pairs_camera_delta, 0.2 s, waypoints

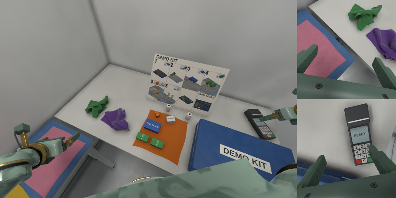R 611 96 577, -2 38 93, 100 -6 4, 85. L -355 158 475, -14 -5 99, 98 -14 13, 110. Base. Head -12 52. Camera 649, 0 -62 -78

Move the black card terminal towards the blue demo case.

R: position x=+0 y=+0 z=+0 rotation rx=-0.1 ry=+0.0 rz=-0.1 | L: position x=+0 y=+0 z=+0 | base forward=+0 left=+0 turn_left=+0.0
